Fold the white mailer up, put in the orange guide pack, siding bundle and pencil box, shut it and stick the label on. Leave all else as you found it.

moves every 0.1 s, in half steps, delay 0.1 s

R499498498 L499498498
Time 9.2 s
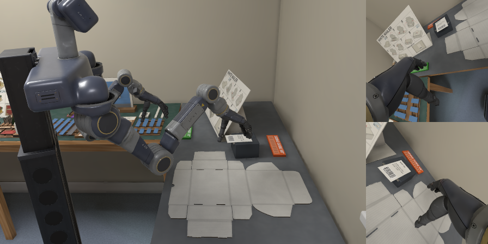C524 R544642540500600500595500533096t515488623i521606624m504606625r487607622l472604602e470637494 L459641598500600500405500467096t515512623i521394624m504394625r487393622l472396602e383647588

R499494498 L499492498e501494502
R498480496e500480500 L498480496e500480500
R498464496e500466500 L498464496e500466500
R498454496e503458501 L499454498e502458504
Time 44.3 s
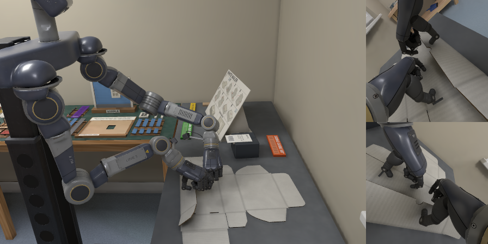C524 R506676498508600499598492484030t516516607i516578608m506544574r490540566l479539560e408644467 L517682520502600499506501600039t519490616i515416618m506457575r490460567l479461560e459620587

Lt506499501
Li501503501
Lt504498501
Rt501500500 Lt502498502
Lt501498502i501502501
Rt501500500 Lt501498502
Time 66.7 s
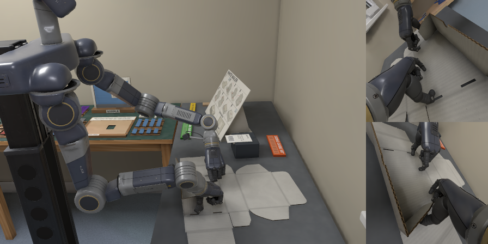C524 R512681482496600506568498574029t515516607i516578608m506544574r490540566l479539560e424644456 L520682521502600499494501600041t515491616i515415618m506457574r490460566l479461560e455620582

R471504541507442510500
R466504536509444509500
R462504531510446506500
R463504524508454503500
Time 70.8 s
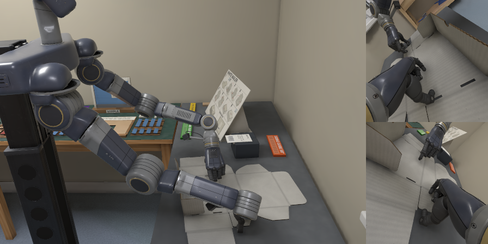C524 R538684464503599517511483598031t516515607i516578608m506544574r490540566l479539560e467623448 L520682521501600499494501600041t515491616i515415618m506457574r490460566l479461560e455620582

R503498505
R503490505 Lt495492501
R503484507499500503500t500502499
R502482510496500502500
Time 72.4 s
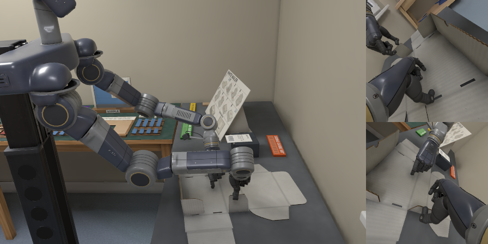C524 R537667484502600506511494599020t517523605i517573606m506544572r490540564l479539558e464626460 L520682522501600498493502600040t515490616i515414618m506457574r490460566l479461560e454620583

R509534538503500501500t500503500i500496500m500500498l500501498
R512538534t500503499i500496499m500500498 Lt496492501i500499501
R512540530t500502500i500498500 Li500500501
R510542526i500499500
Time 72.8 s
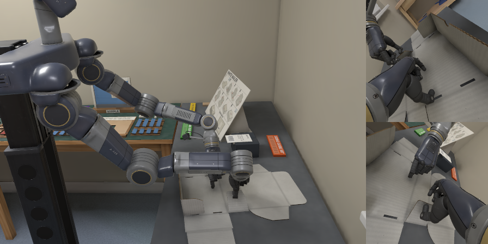C524 R539675492501600507511493599014t517527605i517568606m506544569r490540562l478540556e464625462 L520682522501600498493502600040t515490616i515414618m506457574r490460566l479461560e454620583

R511540519t500496502i499502502m500500505r500500504l501499503
R510536513t500495502
R508522507t500495502r500500502
Rt500496501r500500501l500500501
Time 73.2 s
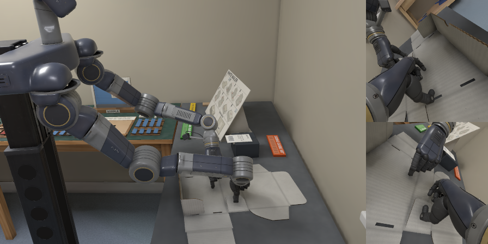C524 R540681495501600507511493599019t517523607i517570608m506544574r491540565l479539559e466624462 L520682522501600499493502600040t515490616i515414618m506457574r490460566l479461560e454620583

R504504498
Li500501502
hold
Rt500501500
R504490494t499493500i499508500
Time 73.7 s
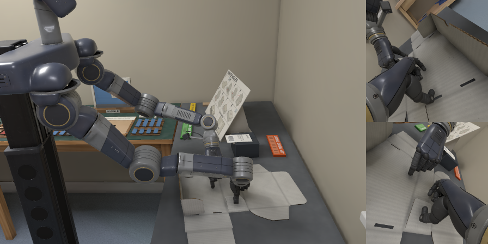C524 R540681495502600507511493599021t517521607i517570608m506544574r491540566l479539559e466624462 L520682522501600498494502600040t514490616i515414618m506457574r490460566l479461560e454620582

R503466488t498491500 Li500501501
R503456470t498491500
R505462445t500495499
R507480426503500501500t501501499
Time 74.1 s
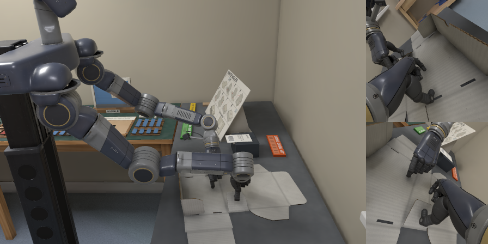C524 R540674490502600507511492599033t515513608i516578608m506544574r491540566l479539559e465624460 L520682522501600498494502600040t514490616i515414618m506457574r490460566l479461560e454620582

R507500417505500502500t501503499
R501486428505498502500
R491442453
R480434450500496500500e497504495 Lt497491502
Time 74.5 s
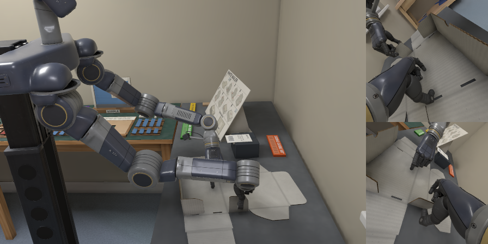C524 R540671476501599510511489599030t516516607i516578608m506544574r491540566l479539559e467624455 L520682521501600498494502600040t514490616i515414618m506457574r490460566l479461560e454620582

R471468421500490500500
R463504398501486502500
R456524394505486502500
R449540407512490503500
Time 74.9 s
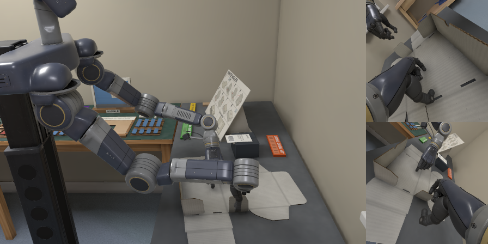C524 R532663456501599512503488599030t516516607i516578608m506544574r491540566l479539559e465625447 L520682521501600499494502600040t515491616i515415618m506457574r490460566l479461560e455620582

R437558424521492503500
R438572443526494503500
R450574460523496502500 Li499500502
R470566474516498501500
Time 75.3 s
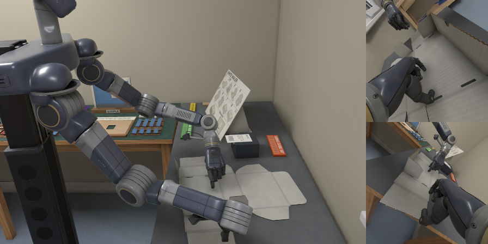C524 R519675442499596528498472596030t516516607i516578608m506544574r491540566l479539559e460628438 L520682521501600499494501600040t515491616i515415618m506457574r490460566l479461560e455620582

R491554491508500503500 Lt498491501
R502536499504500503500
R503516501
Li499500501
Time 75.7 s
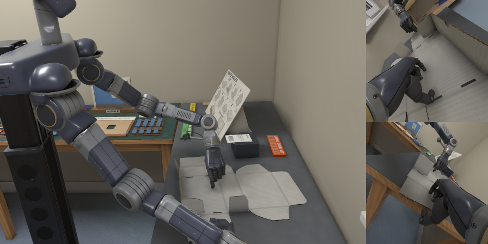C524 R516685440498594535498465594030t516516607i516578608m506544574r491540566l479539559e461627435 L520682521501600498494502600040t515491616i515415618m506457574r490460566l479461560e454620582

hold
Li499500501
R504504505
R504504514 Li500500501
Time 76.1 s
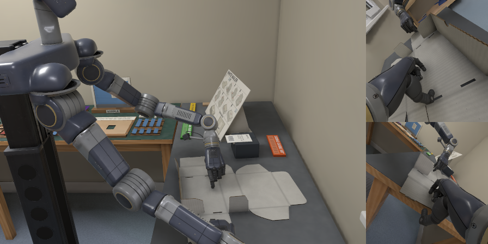C524 R516685440498594534498466594030t516516607i516578608m506544574r491540566l479539559e461627435 L520682521501600498494502600040t514490616i515415618m506457574r490460566l479461560e454620582

R503500516498500501500
R501496515497500499500
R503490512493500499500
R502484510489500501500t500501500 Lt499491502
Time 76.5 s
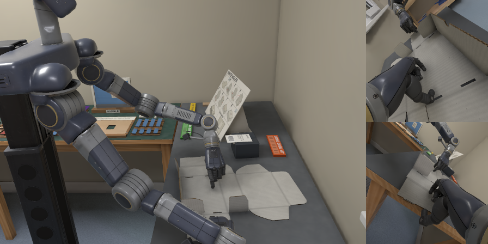C524 R516683442499595531498469595031t516515607i516578608m506544574r491540566l479539559e459630438 L520682521501600499494501600040t515491616i515415618m506457574r490460566l479461560e455620582

R502478513485500501500
R501474517480498500500 Li499499501
R502472523478498500500t500502499
R502470528476500500500t500502499
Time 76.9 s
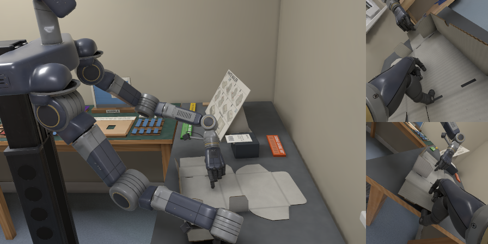C524 R516677445499598517497483598030t516516607i516578608m506544574r491540566l479539559e455633444 L520682521501600499494501600040t515491616i515415618m506457574r490460566l479461560e455620582

R501470530480500500500
R501474535489500501500
R503478539
R503484543
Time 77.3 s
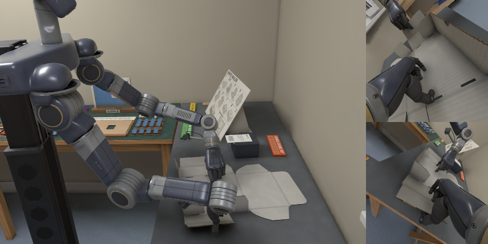C524 R515671452500600508497492600029t516517607i516578608m506544574r491540566l479539559e452635449 L520682521501600499494501600040t515491616i515415618m506457574r490460566l479461560e455620582

R502490546507500501500
R500496547516500501500 Li499499502
R502502541519500502500t499500500
R505508533518500500500
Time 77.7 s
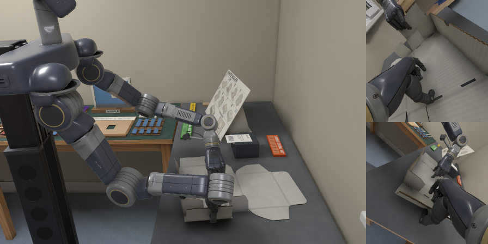C524 R515668461499599516497484599030t516516607i516578608m506544574r491540566l479539559e451636451 L520682521502600499494501600040t515491616i515415618m506457574r490460566l479461560e455620582

R503510521513500500500
hold
R504506505503500501500t501500500
Li499498501
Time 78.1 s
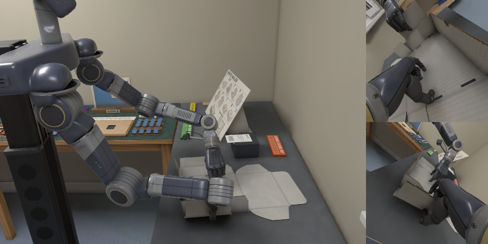C524 R515669464499598522498478598030t515516607i516578608m506544574r491540566l479539559e450636452 L520682521501600498494502600040t515491616i515415618m506457574r490460566l479461560e455620582

hold
hold
R503508496498500501500i501496500
R503510492496500500500
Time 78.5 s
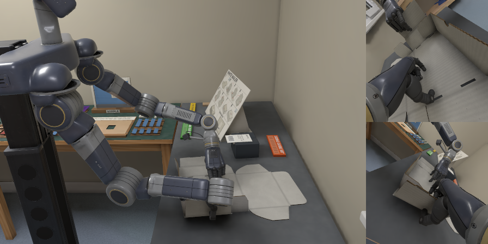C524 R515669464499598522498478598030t516516607i516577608m506544574r491540566l479539559e450636452 L520682521501600499494501600040t515490616i515415618m506457574r490460566l479461560e455620582

R504510489494500501500i501495500
R504510489494500501500i501495500
R504508489494500501500t500502500i500499499
R504508489491500500500t500506499i500496498m500500498r500500498l500500499
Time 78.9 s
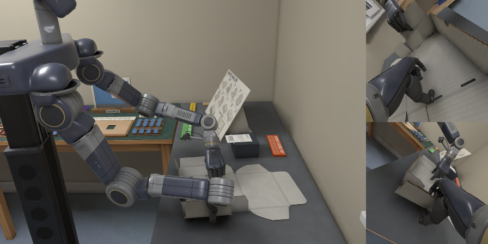C524 R515670462499598518497482598026t516517607i517571608m506544574r491540566l479539559e451636451 L520682521501600499494501600040t515490616i515415618m506457574r490460566l479461560e455620582

R505508491489500501500t501510498i501493497m500500497r500500497l500500497 Li500498501
R505508491489500501500t501509498i501493497m500500497l501500497
R504506489487500500500t501507499i501495498m500500497r500500497l501500497
R506506488484502499500t500505499i500497499m500500497r499500497l501500497 Lt499492501
